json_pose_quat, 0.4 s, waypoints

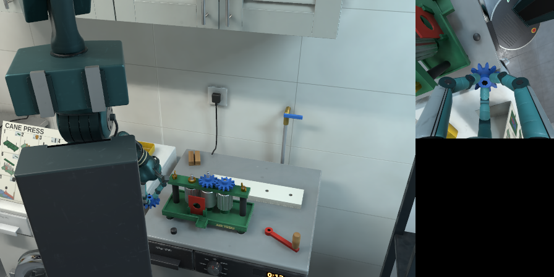R 359 -120 983, 0 0 -100, -14 99 0, 20, tips 0 -18 151, 16 9 152, -15 9 151. Base. Camera -782 -109 1929, 83 -16 -54, -20 -98 -2
{"arm": {"position": [0.359, -0.120, 0.983], "rotation": [0.001, -0.071, 0.997, -0.002], "gripper": 0.020, "thumb": [0.000, -0.018, 0.151], "index": [0.016, 0.009, 0.152], "middle": [-0.015, 0.009, 0.151]}, "base": [0.000, 0.000, 0.000]}

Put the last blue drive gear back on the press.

{"arm": {"position": [0.377, -0.183, 1.058], "rotation": [0.000, -0.047, 0.999, -0.002], "gripper": 0.005, "thumb": [0.000, -0.005, 0.145], "index": [0.001, -0.002, 0.142], "middle": [-0.002, 0.000, 0.143]}, "base": [0.000, 0.000, 0.001]}
